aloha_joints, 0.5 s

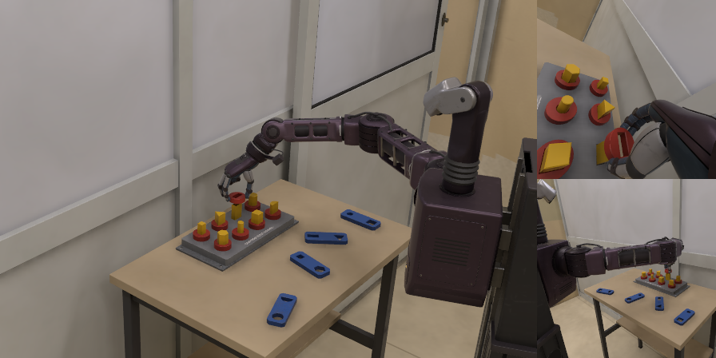R joints 89 60 -97 66 108 -49 -28, 591 -365 92, 0 -2 -100, 89 46 0, 38, tips 13 14 105, 20 64 105, 5 64 105, -9 36 47, -18 35 43. Torso joints 600. Base. Camera 111 1399 1051, 20 -87 -44, -97 -24 5
[1.550, 1.048, -1.687, 1.160, 1.890, -0.851, -0.494, 0.47, 0.013, 0.014, 0.105, 0.020, 0.064, 0.105, 0.005, 0.064, 0.105, -0.009, 0.036, 0.047, -0.018, 0.035, 0.043, 0.600, 0.000, 0.000, 0.000]

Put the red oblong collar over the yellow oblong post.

[1.516, 1.043, -1.701, 1.170, 1.860, -0.800, -0.485, 0.29, 0.014, 0.029, 0.102, 0.019, 0.057, 0.104, 0.005, 0.056, 0.103, -0.009, 0.035, 0.047, -0.018, 0.035, 0.043, 0.601, 0.000, 0.000, 0.000]
